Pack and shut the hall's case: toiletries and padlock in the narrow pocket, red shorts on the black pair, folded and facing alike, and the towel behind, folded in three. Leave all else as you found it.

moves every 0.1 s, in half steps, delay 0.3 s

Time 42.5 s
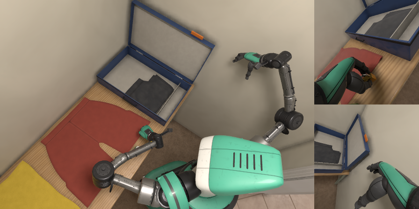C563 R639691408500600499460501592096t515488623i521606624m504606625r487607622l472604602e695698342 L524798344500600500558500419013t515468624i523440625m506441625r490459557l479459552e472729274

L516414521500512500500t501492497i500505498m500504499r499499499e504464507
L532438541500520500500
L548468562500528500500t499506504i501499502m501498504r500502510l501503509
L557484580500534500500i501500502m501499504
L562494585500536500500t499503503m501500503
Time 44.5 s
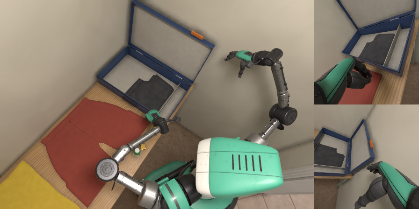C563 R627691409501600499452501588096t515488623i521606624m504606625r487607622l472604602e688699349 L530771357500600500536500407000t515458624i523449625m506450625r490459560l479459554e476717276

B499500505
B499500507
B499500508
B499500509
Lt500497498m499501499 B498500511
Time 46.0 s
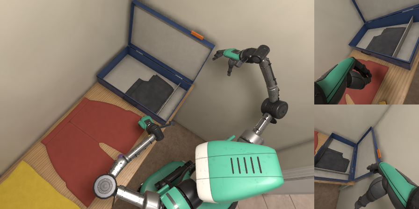C563 R611691410501600499443501582096t515488623i521606624m504606625r487607622l472604602e678699356 L521771347500600500547500411000t515458624i523449625m506450625r490459560l479459554e476717261

B498501519
B497500518
B498500518
B498501518
B498501517
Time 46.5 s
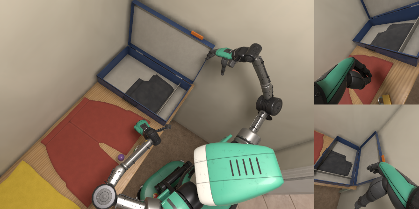C563 R601691409501600499438501578096t515488623i521606624m504606625r487607622l472604602e672699360 L516771341500600500552500415000t515458624i523449625m506450625r490459560l479459554e477717251

B497501516
B498500516
B498501515
B499500514
B499501512
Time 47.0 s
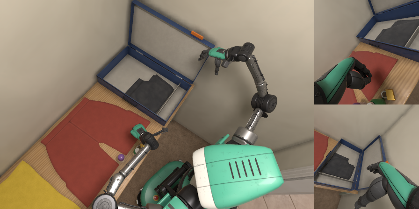C563 R592691408501600499433501574096t515488623i521606624m504606625r487607622l472604602e666699364 L511771334500600500558500418000t515458624i523449625m506450625r490459560l479459554e478717243

B499500511
B498501510
B499500509
B499500507
B499500505
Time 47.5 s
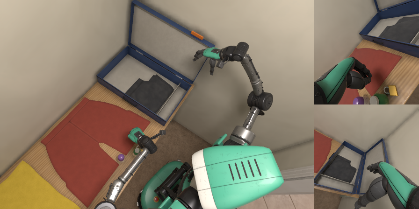C563 R586691407501600499429501571096t515488623i521606624m504606625r487607622l472604602e661699366 L508771329500600500561500421000t515458624i523449625m506450625r490459560l479459554e479717236

B499500504
hold
hold
hold
hold
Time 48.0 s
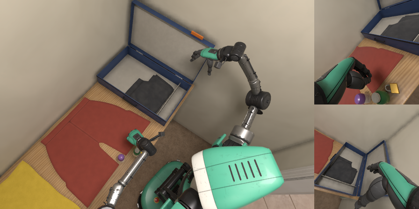C563 R583691406501600499428501569096t515488623i521606624m504606625r487607622l472604602e659699367 L507771327500600500563500423000t515458624i523449625m506450625r490459560l479459554e480717233

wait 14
E494501
E472502
E439504
E404506
E379507
E370508
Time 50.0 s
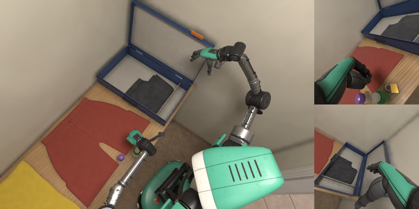C563 R582691406501600499428501569096t515488623i521606624m504606625r487607622l472604602e659699367 L507771326500600500563500423000t515458624i523449625m506450625r490459560l479459554e480717233

E379507
E405506
E441504
hold
hold
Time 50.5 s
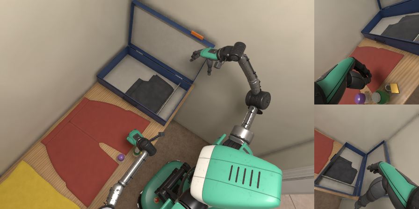C563 R582691406501600499428501569096t515488623i521606624m504606625r487607622l472604602e659699367 L507771326500600500563500423000t515458624i523449625m506450625r490459560l479459554e480717233

hold
hold
hold
hold
E503499
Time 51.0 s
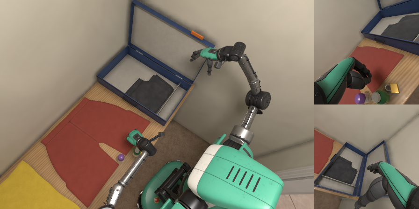C563 R582691406501600499428501569096t515488623i521606624m504606625r487607622l472604602e659699367 L507771326500600500563500423000t515458624i523449625m506450625r490459560l479459554e480717233

E518492
E546480
E580465
E612451
E636441
E649436
E649435
